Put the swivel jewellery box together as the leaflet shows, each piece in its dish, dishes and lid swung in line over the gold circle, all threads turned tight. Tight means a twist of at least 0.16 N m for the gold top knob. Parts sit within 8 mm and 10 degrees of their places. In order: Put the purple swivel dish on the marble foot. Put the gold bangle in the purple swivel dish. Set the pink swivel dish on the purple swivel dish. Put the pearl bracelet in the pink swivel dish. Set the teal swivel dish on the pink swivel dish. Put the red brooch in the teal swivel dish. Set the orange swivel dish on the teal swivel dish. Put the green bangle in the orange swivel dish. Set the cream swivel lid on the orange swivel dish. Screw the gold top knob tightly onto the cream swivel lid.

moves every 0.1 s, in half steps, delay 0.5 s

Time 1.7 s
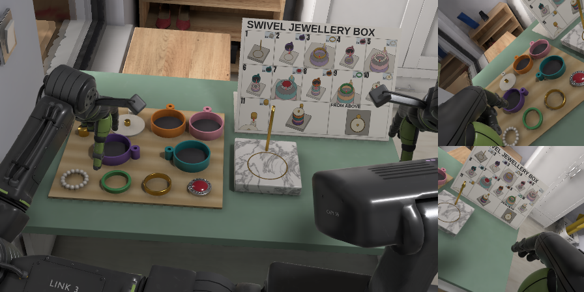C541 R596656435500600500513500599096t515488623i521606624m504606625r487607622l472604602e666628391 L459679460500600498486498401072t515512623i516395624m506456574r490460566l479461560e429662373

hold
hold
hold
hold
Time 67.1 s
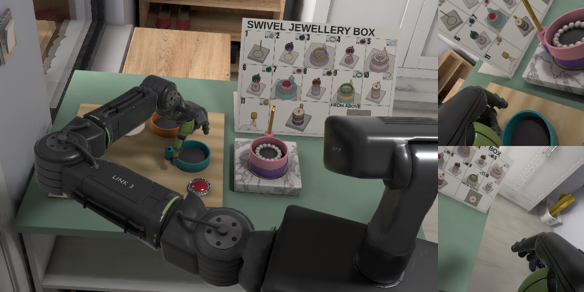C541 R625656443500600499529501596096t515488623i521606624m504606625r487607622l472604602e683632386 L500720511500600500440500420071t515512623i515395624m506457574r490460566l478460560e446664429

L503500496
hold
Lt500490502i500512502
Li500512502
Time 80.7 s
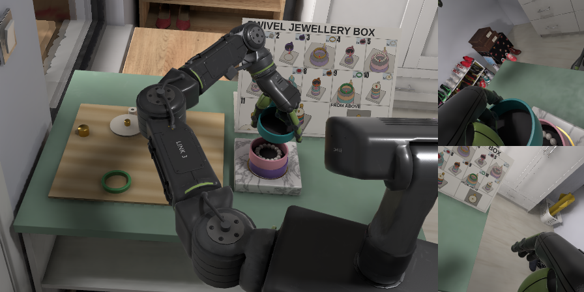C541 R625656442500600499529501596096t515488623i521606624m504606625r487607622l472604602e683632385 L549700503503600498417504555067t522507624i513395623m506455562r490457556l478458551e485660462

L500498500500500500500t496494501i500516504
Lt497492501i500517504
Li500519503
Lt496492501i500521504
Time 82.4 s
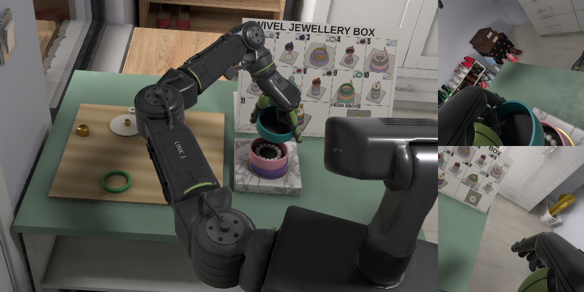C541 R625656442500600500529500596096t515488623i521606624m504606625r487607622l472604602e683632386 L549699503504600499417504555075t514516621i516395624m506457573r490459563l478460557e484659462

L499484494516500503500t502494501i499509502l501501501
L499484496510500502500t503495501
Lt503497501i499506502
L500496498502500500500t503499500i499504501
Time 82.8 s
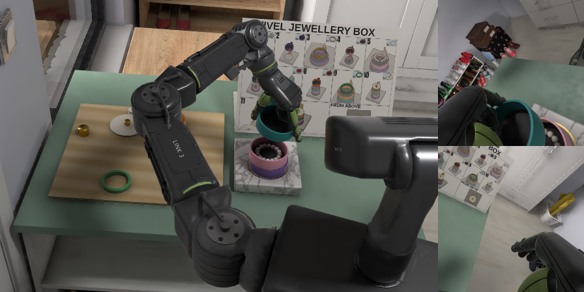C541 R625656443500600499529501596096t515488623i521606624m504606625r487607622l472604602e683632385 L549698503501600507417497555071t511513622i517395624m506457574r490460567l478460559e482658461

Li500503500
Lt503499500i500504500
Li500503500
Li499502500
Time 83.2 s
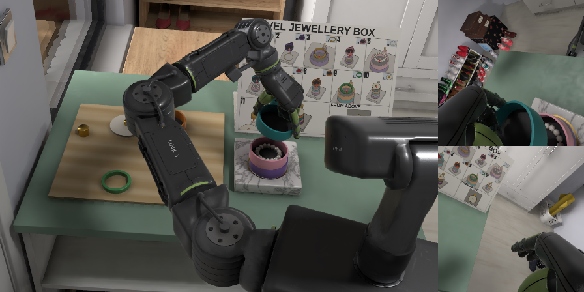C541 R625656442500600499529501596096t515488623i521606624m504606625r487607622l472604602e683632385 L548695503498598517417489554065t512508623i515400625m506457574r490460566l479461560e479656459

Li499500500
Li499499499
hold
Li499499499
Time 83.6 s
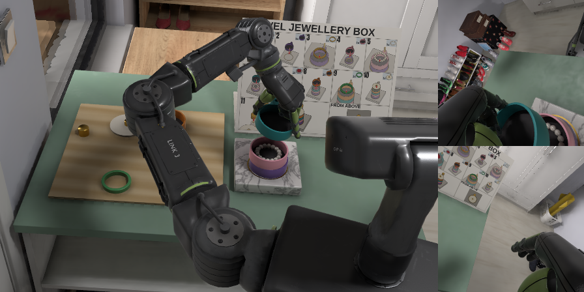C541 R625656442500600500529501596096t515488623i521606624m504606625r487607622l472604602e683632385 L549695503498598518417489555067t514510623i516399625m506457574r490460566l479461560e479656459

Li499498499
hold
L498498500i499497499
hold
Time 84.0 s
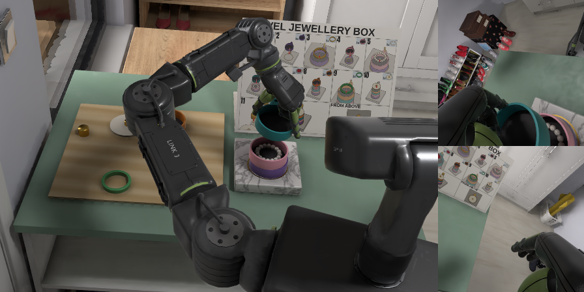C541 R625656442500600499529501596096t515488623i521606624m504606625r487607622l472604602e683632385 L548695503498598518417489555067t516509623i515398625m506457574r490460566l479461560e479656459

Lt499501501i499497499
Lt499503500i500498499
Lt499503500i501499500
hold
hold
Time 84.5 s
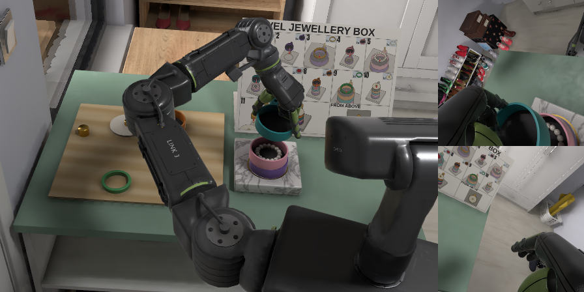C541 R625656442500600499529501596096t515488623i521606624m504606625r487607622l472604602e683632385 L548695503498598518417488555067t516509623i515397625m506457574r490460566l479461560e479656459

hold
L500496498
Lt500491501i500506501
L498496498i500512501
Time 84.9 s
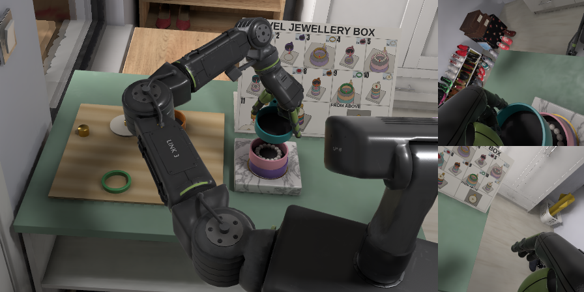C541 R625656442500600499529501596096t515488623i521606624m504606625r487607622l472604602e683632385 L548695503498598518417489554070t515511623i515396624m506457574r490460566l479461560e479656459

L498496498t500492501i500511501
Lt500491502i500506501r500500499
Lt501475503i500517503m500500498r500500497l500500498
Lt502460501i502533503m500500497
Lt501459499i502539501m500500497r500500497l501500497
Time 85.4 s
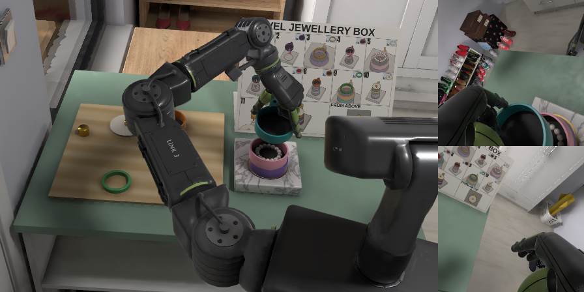C541 R625656442500600499529501596096t515488623i521606624m504606625r487607622l472604602e683632385 L548695503498598518417489554069t515510623i515396624m506457574r490460566l479461560e479656459

Lt501458497i502542499m500500497r500500497l501499497
Lm500500497
R500498498 Lm500500497r500500497l500500498
Lt502457497i502538499m500500497r500500497l500500498
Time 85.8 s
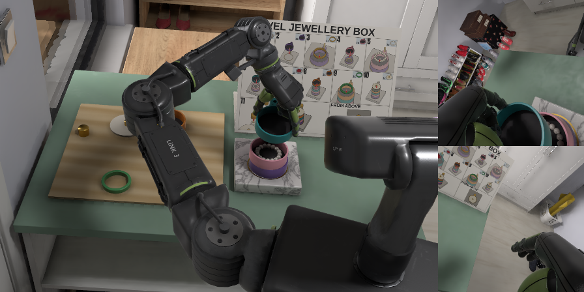C541 R625656443500600499529501596096t515488623i521606624m504606625r487607622l472604602e683632385 L548694504498598518417489554060t515504625i515402625m506457574r490460565l479461559e479655459

hold
Li503538499m500500497r500499497l500499498
hold
L498498498
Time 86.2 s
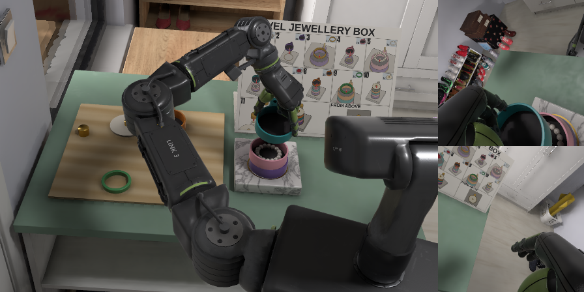C541 R625656442500600499529501596096t515488623i521606624m504606625r487607622l472604602e683632385 L548694503498598518417489554058t515504625i515404626m506456569r490460562l479460556e479655459

Lm500499498r499499499l500499499
hold
hold
L498496500492500500500m500499499r500499499l500499499
L496494501485500501500
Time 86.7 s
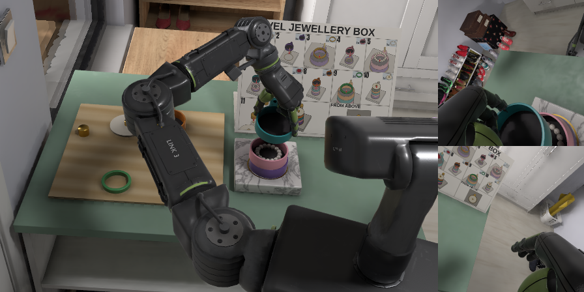C541 R625656443500600499529501596096t515488623i521606624m504606625r487607622l472604602e683632385 L548694503498598518417489554058t515504624i515404626m506456565r491459558l479460553e479655459

L496492501484500499500
L498490500484500499500
L500490500484500499500t505457497r500499499
L500490502484498499500
L500490502484498499500
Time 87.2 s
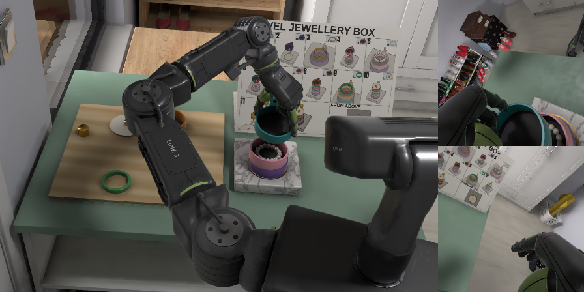C541 R625656442500600499529501596096t515488623i521606624m504606625r487607622l472604602e683632385 L548694503498599515417490555059t514503624i516404626m506455563r490458557l478459552e480656459

L498492502485500501500
L498494500492500500500
hold
hold
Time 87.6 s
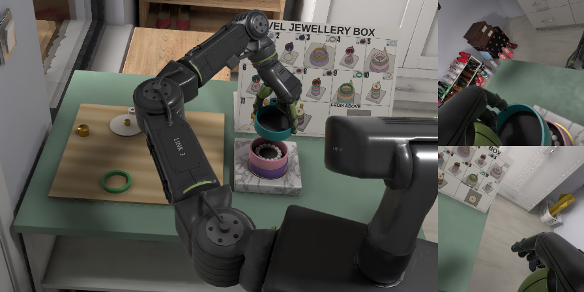C541 R625656443500600499529501596096t515488623i521606624m504606625r487607622l472604602e683632385 L547693504499600503417498556059t514503624i516404626m506455563r490457556l478458551e484656461

hold
L500498498
Lt506457497i501539499
L500500498
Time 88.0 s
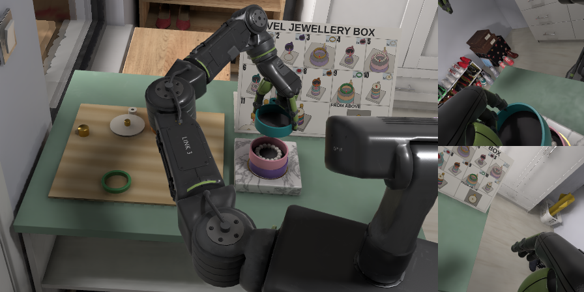C541 R625656443500600499529501596096t515488623i521606624m504606625r487607622l472604602e683632385 L547691504499600493417503555059t514503624i516404626m506455563r490457556l478458551e489656463

L500502498
L500504498e502496500
L498506498
L498506498
L498510498
L498508498
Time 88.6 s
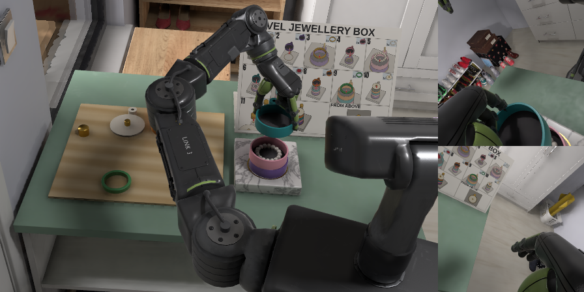C541 R625656442500600499529501596096t515488623i521606624m504606625r487607622l472604602e683632385 L548692504499600493417503555059t515503624i515404626m506455563r490457556l478458551e489656463

hold
hold
L498500498
L500510498
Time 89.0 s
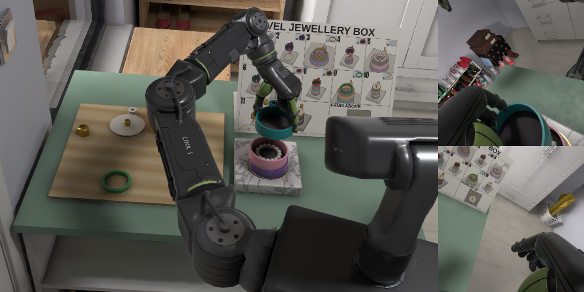C541 R625656442500600499529501596096t515488623i521606624m504606625r487607622l472604602e683632385 L548693504499600493417503555059t516503624i515404626m506455563r490457556l478458551e489656463

L500522498
L500528498
L498530498
L498530498
L498530498
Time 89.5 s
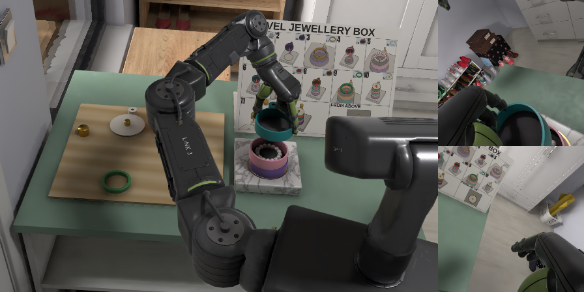C541 R625656442500600499529501596096t515488623i521606624m504606625r487607622l472604602e683632385 L548695504499600493417503555059t515503624i515403626m506455563r490457556l478458551e489657463

L498530498
L498526498
L498522498t503457497e502504502
L498514498t502467500i501529502
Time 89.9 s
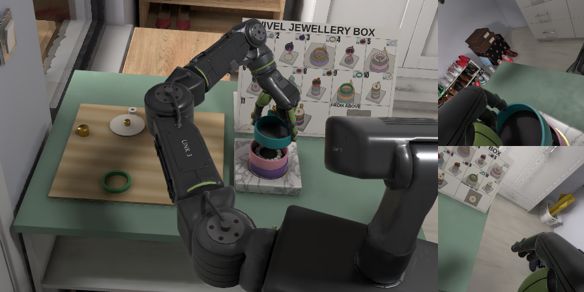C541 R625656443500600499529501596096t515488623i521606624m504606625r487607622l472604602e683632385 L548701504499600493417503555059t516503624i515404626m506455563r490457556l478458551e488660463

L501506496t501489502i500510502
Lt500501500i500499500
Lt500503500i500498500
Lt501504500i501496499
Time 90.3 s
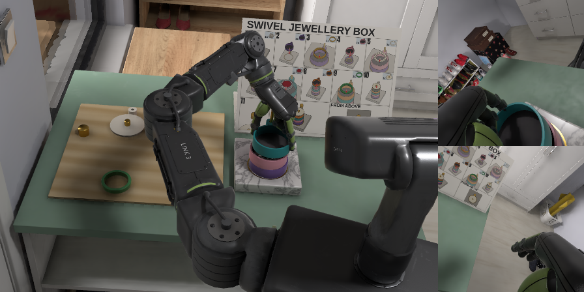C541 R625656443500600499529501596096t515488623i521606624m504606625r487607622l472604602e683632385 L548708504499600493417503555059t516503624i515404626m506455563r490457556l478458551e488663463

Lt501507499i501495499m500501505r500502504l501502502
Lt500506498i501495498m500502507l500501502
Lt499504498i500496498m500502507r500502507l501502506
Lt499501500i500497499m500500506l500501503
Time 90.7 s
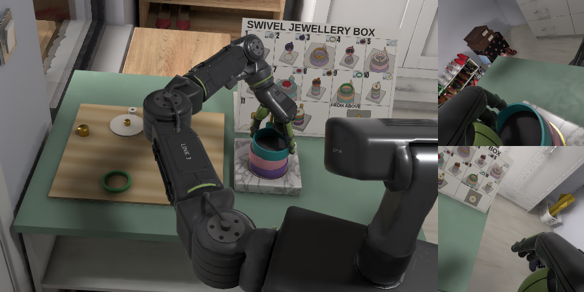C541 R625656442500600500529500596096t515488623i521606624m504606625r487607622l472604602e683632385 L548709504500600493417503555062t515505624i514402626m506455563r490457556l478458551e487663463

Lm500500505l501502504
Lt500499501i500496499r500500502l500501503
Li500499500r500500502
L500496498i500501500r500500502
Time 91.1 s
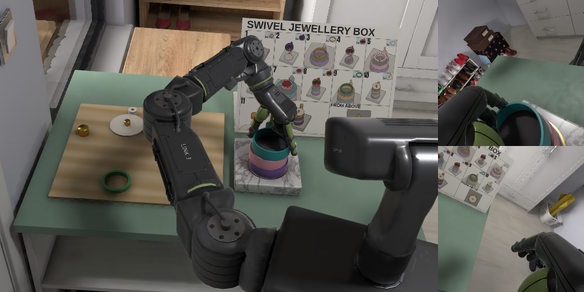C541 R625656443500600499529501596096t515488623i521606624m504606625r487607622l472604602e683632385 L548710504499600493417504555071t516512623i515395624m506456567r490459558l478459552e487664463

L500490498r500500502l500500501
L500484498
L501476496
L501466496
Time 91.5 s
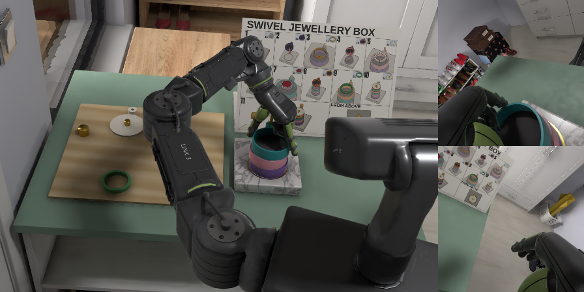C541 R625656443500600499529501596096t515488623i521606624m504606625r487607622l472604602e683632385 L548710504499600493417504555073t515513623i515393623m506457573r490459563l479461557e487664463

L500456498
L498452498
L489458492500496500500
L476470487502488500500
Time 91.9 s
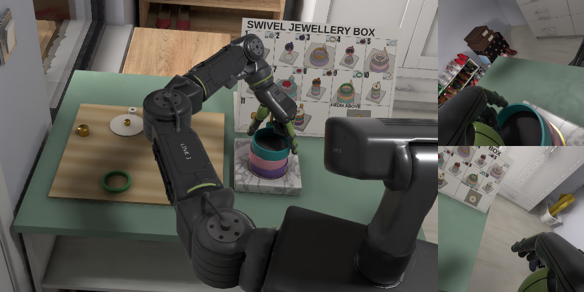C541 R625656443500600499529501596096t515488623i521606624m504606625r487607622l472604602e683632385 L548709504499600493417503555072t515513623i515394623m506457574r490460566l478461559e487663463

L455486479502478500500
L436504472502472500500e411500454
L423518467504468499500
L415526463504466499500t500491501i500512502
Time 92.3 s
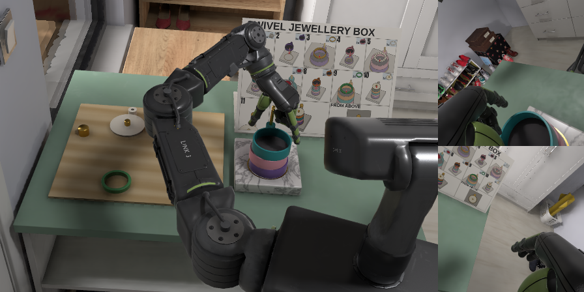C541 R625656443500600499529501596096t515488623i521606624m504606625r487607622l472604602e683632385 L548700504500600493417503555072t515513623i515394623m506457574r490459566l478461559e488660463

L414536461504466501500t500486501
L417540464504466501500t500486501
L421546465502466500500t500495502
L429550466502468500500t500495501i500512501m500500499r500500499l501499499
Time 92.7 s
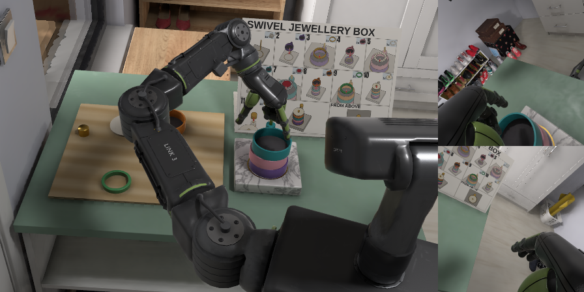C541 R625656442500600499529501596096t515488623i521606624m504606625r487607622l472604602e683632385 L539697500500600494409502542072t515513623i515394623m506457574r490459566l478461559e474659457

L444552473502474502500t500505498i500503500m500500501r500501500l501500500
L461548482502482502500t500502499
L481540490t500502498m500500501r500500501l500500501
L496530497t500498499
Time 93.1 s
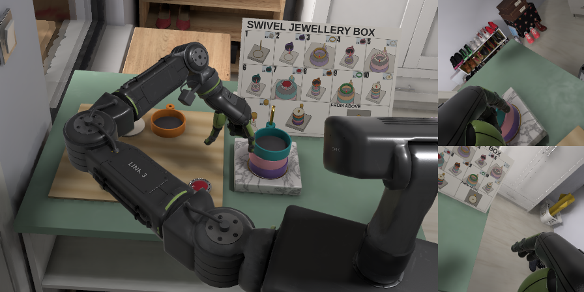C541 R625656442500600499529501596096t515488623i521606624m504606625r487607622l472604602e683632385 L520705492501600498401501517055t515501625i516405625m506457574r490459566l478461559e453663440

L500514498t500497500
Lt500490501i500511501m500500499r500500499l500500499
Lt500499500i499500500r499500500l501500500
Ll501500500
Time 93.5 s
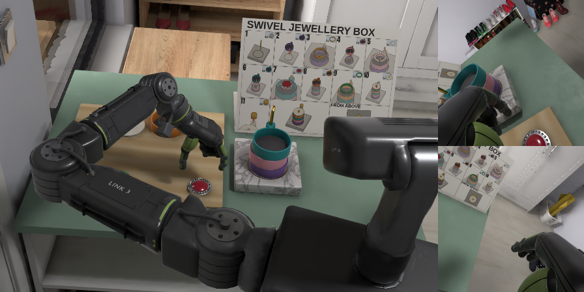C541 R625656442500600499529501596096t515488623i521606624m504606625r487607622l472604602e683632386 L507717487500600500400500497052t515501625i515411626m506457574r490460566l479461559e444666426

Li500494499l500500501
Lm500500501
L504498499
Lr501500500
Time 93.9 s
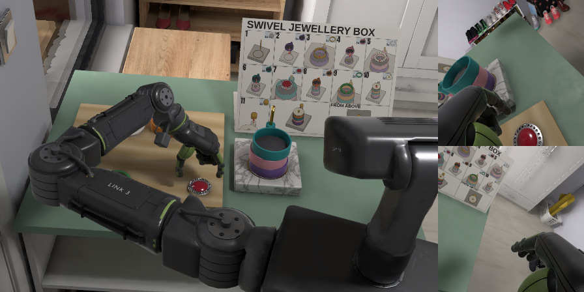C541 R625656443500600499529501596096t515488623i521606624m504606625r487607622l472604602e683632386 L506721486500600499400500496048t515497625i515411626m506457574r490460566l479461560e444667425

hold
L502496498
hold
Lt500498500i500503500
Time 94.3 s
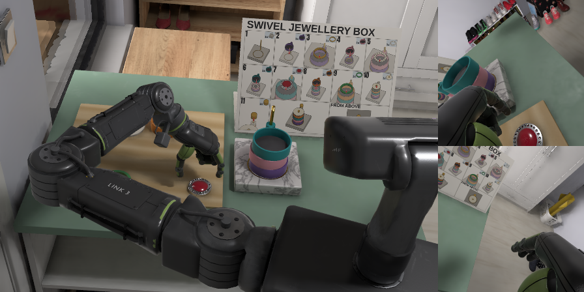C541 R625656443500600499529501596096t515488623i521606624m504606625r487607622l472604602e683632386 L506721486500600500400500496050t515498624i515409625m506457574r489460566l479461560e444667425

L502506498t500496500i500505500m500500499r500500499l500500499
L504518499t500491501i500510501m500500497r500500497l500500497
L504530499t500498500i500500501m500500499r499500500l500500499
L502534498i500498500m500500501l500500501
L500530498
L500522498
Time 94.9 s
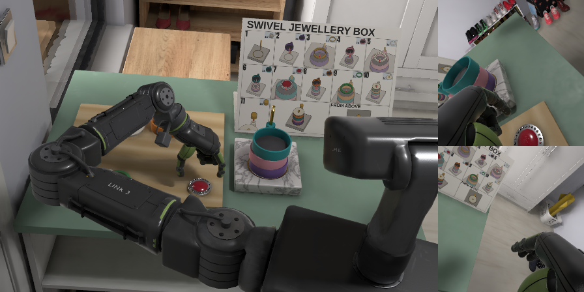C541 R625656443500600499529501596096t515488623i521606624m504606625r487607622l472604602e683632386 L506721486500600500400500496049t515498624i515409625m506457575r490460566l479461560e444667425

L500512498i500499500
hold
hold
Lt500493500i500508500
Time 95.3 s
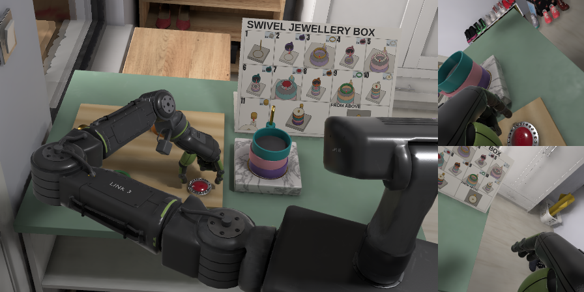C541 R625656443500600499529501596096t515488623i521606624m504606625r487607622l472604602e683632386 L507727486500600499400500496043t515493625i515413626m506457573r490460566l478461559e444668426

Lt500488500i500512500
Li500512500
Lt500498500i500502500
Lt500496500i501505500m500500498r500500498l501500498
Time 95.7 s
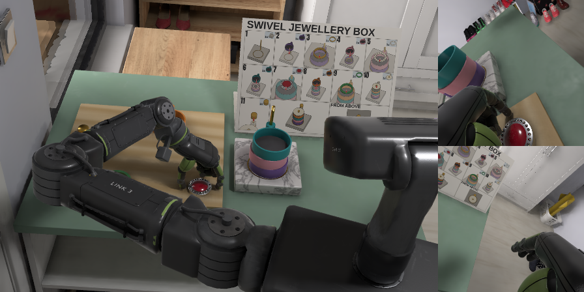C541 R625656443500600499529501596096t515488623i521606624m504606625r487607622l472604602e683632386 L507731486500600499400500496045t515494624i515412625m506457574r490460566l478461560e444668427

Lt500494499i501506499m500500497r500500497
Lt500492499i501508499m500500497l501499497
Lt500491499i500508499m500500497r500500497l501500497
Li500508499m500500497r500500497
Lm500500497l500500498
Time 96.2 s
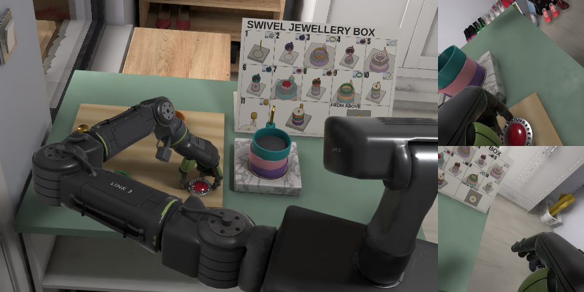C541 R625656443500600499529501596096t515488623i521606624m504606625r487607622l472604602e683632386 L507731486500600500400500496033t515487625i515420626m506457574r490460566l478461560e444668426

Lm500500497r500500497l500500498
L502496498
L502486498m500500497r500499497l501499498
L502474498
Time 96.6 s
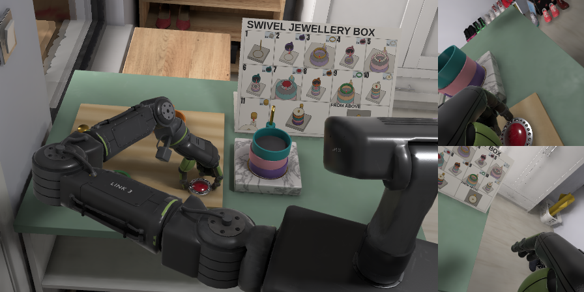C541 R625656443500600499529501596096t515488623i521606624m504606625r487607622l472604602e683632386 L507731486500600500400500496033t515486624i515421625m506457571r490460563l479460557e444668426

L504464499t500493500i500507500m500500497l500499498
L512452502504500499500t500495500i500506500m500499498r500499499l500499499
L525438507510500500500t500495500i500506500
L539430509516502503500t500504501i500496501m500502508r500501504l500501504
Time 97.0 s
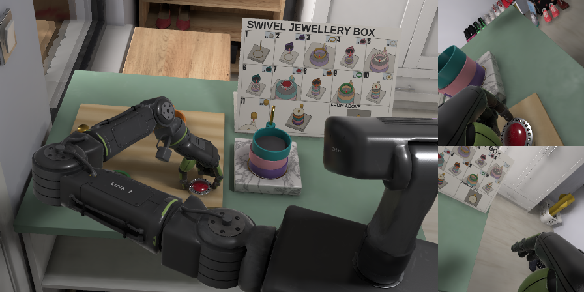C541 R625656443500600499529501596096t515488623i521606624m504606625r487607622l472604602e683632386 L507730486500600499400500496032t515486624i515421625m506456567r490460560l479461554e444668426

L537444509516502503500l501502507
L518474503m500501508
L504494499502500500500t500502500m500498504r500500502l500501504
Lr500500502
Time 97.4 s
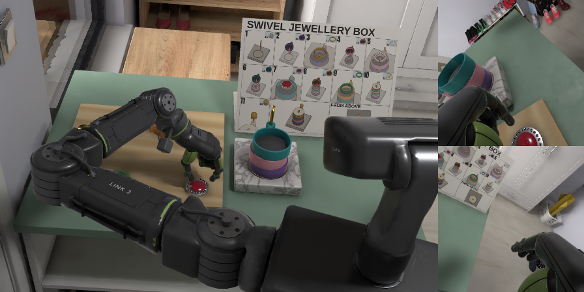C541 R625656443500600499529501596096t515488623i521606624m504606625r487607622l472604602e683632386 L508723487500600501400500496019t515477624i515430625m506456564r490459558l479459552e444667426

Lr500500502l500500501
L496500497498500500500t500508500i500492500r500500502
L483504493496500499500t500514500i500486500r500500502
L470512488492498498500
